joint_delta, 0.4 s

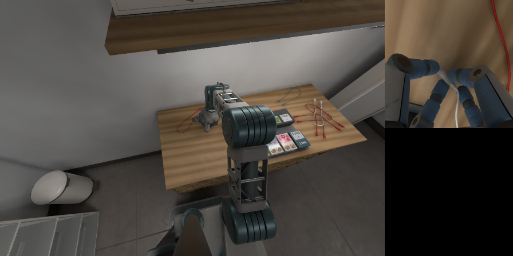R joints -77 -9 39 87 0 54 19, 127 605 35, 0 0 -100, 40 92 0, 45, tips 0 -32 157, 13 0 159, 0 31 161, -12 0 159. Torso joints 524. Base. Head 78 60. Camera -46 229 699, 10 49 -87, 98 -21 0

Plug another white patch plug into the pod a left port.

R500500500500500500500475t500500500i483500490m500482496r511500495 B500500500
